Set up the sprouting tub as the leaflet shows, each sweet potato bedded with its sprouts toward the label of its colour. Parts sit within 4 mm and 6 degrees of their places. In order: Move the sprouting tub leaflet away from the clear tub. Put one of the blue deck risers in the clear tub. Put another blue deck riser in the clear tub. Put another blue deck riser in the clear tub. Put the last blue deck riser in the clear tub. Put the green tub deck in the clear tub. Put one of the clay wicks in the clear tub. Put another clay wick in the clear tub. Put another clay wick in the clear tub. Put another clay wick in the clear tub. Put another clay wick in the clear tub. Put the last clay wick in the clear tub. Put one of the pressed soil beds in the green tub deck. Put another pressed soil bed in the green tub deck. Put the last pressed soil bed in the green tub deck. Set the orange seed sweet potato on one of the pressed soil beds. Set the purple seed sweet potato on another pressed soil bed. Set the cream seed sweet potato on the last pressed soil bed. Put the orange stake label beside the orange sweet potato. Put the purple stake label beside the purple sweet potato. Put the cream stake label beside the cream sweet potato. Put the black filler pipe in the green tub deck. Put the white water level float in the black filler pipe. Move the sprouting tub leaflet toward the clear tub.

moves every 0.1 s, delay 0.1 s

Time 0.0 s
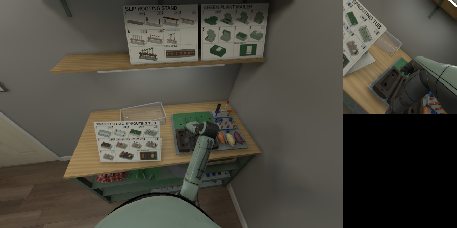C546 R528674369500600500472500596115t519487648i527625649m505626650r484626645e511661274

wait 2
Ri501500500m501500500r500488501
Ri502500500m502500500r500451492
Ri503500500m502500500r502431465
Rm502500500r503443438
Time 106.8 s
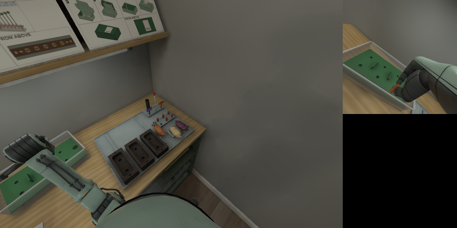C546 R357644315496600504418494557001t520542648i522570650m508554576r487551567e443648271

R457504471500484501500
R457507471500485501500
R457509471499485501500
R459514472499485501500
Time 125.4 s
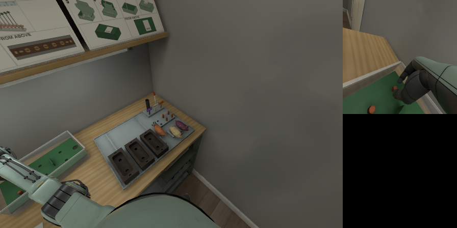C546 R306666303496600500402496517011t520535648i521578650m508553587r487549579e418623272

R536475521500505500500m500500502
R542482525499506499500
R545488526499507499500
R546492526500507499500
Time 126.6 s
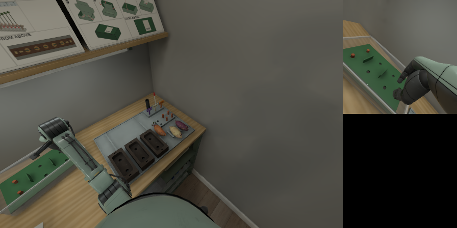C546 R361650336495600502411495545011t520535648i521578650m508552589r487548580e447646282

R547500527500507499500
R547499527500507499500
R547499527499507499500
R547499528500507499500
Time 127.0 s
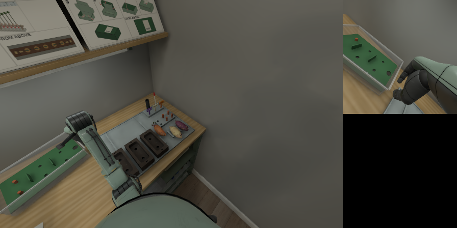C546 R382650348495600502416495554011t520535648i521578650m508552589r487548580e457649285

R547500528500507499500
R547500527500507500500
R547499526500507500500
R547499526500507499500
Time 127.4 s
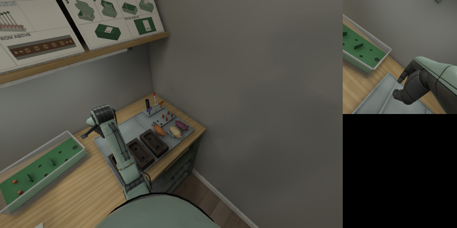C546 R403650360495600502423495563011t520535648i521578650m508552589r487548580e467651289

R546500527500507499500
R546500527500507500500
R546499527501507500500
R547499527501507499500
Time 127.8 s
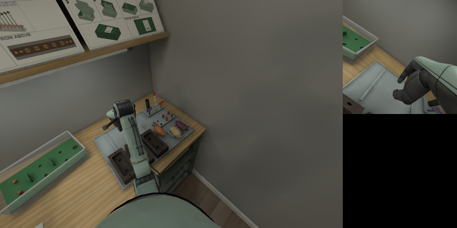C546 R424649372495600503430495571011t520535648i521578650m508552589r487548580e476651293

R547500526500507499500
R546501526500507500500
R546501526501508500500
R547501526501508499500
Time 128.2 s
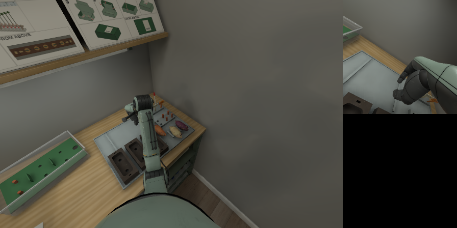C546 R445649384495600504438494578011t520535648i521578650m508552589r487548580e484650298

R546502527501507499500
R546503527500507500500
R546505526500507500500
R545507526501507500500
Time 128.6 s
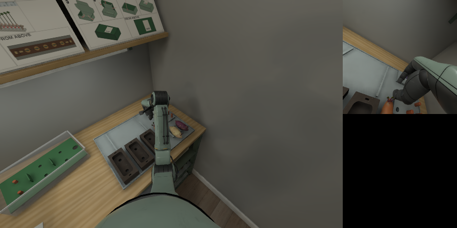C546 R465650396496600504447494585011t520535648i521578650m508552589r487548580e493647303

R544513525501507499500
R541517523501506499500
R531520517501505500500
R521522511501504500500
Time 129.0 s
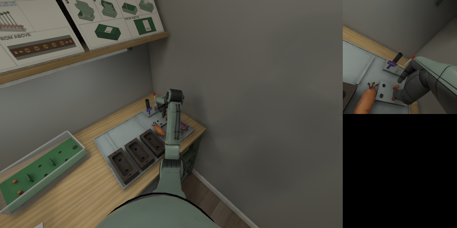C546 R485656408496600505456494589011t520535648i521578650m508552589r487548580e501644307

R509519506
R502513501
R499508499501500499500
R499504500
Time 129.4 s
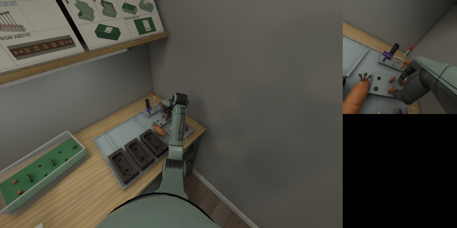C546 R491664411496600505459494591011t520535648i521578650m508552589r487548580e503645305

hold
hold
hold
hold
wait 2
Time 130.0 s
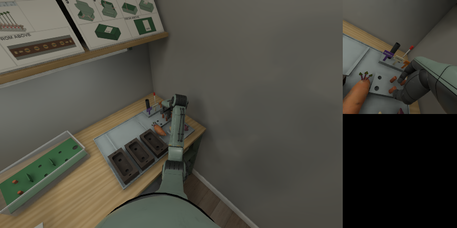C546 R491665411497600506459493591011t520535648i521578650m508552589r487548580e502646305

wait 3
R500507500
R499513499
R499513499
R499510500501501499500
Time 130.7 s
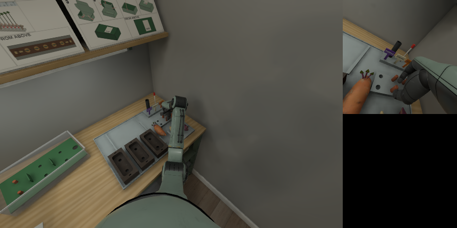C546 R490668411497600506459494591011t520535648i521578650m508552589r487548580e502647304

R500505500
R500501500500500500500
hold
Rt500501500i500497499
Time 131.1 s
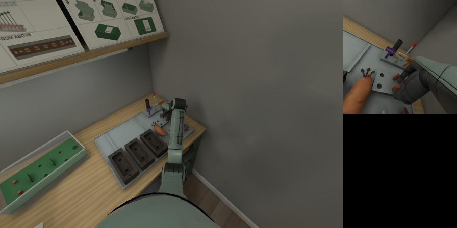C546 R490670411498600506459493591011t520535648i521578650m508552589r487548580e502648303

Rt500504500i501494500
hold
Rt499504500i500495500
Rt499504500i500494500
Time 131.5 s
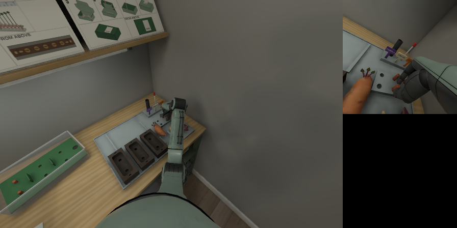C546 R490670411497600506459493591005t520538648i522573651m508552589r487548580e502647303

Ri501494500
Rt500499500i500498500
Rt501504499i501496498m500500499r500500499
Rt501508498i501493497m500500497r500500497
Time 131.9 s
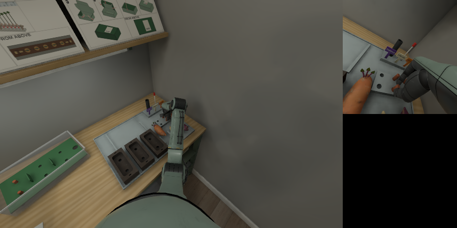C546 R490670411497600506459493591002t519539649i522569651m508552589r487548580e502647303

Rt501511497i501491497m500500496r500500496
R500498500i501491497m500500496r500500496
R500489499t501510497m500500496r500500496
R499479499i502490497m500500496r500500497
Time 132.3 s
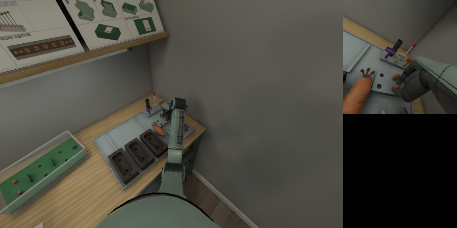C546 R490669411497600506459493591000t519541648i522569650m508553585r487548575e502647303

R492469495500498500500m500500496r500501497
R483465489500497500500m500500496r500501497
R472469482499495500500
R462477477499493500500m500500497r500501497
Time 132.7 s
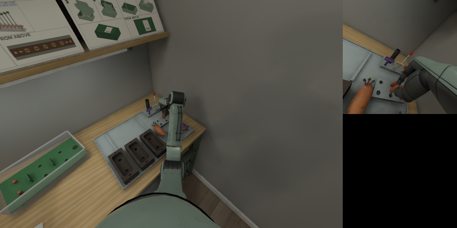C546 R485656407497600507456493590000t519541648i522569650m508553580r487549571e501646305

R457484474499492500500
R456489472499492500500m500501497r500501498
R455492471499491500500
R454493471498491500500t502510498r500502499
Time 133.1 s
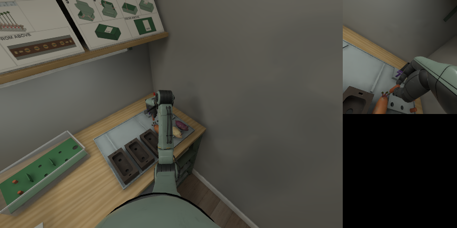C546 R467649395497600506446493584001t519541648i522569650m508553576r487550568e494647303

R455494471498492500500
R455496471499492500500
R454496471499491500500
R455496472499491500500
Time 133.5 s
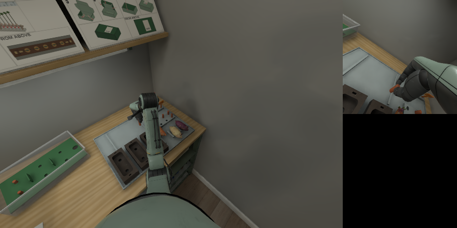C546 R447647382497600505436495577001t519541649i522569650m508554576r487552567e486649299

R455497472499491501500
R455497471499492501500
R455497471499492500500
R455497472500492500500
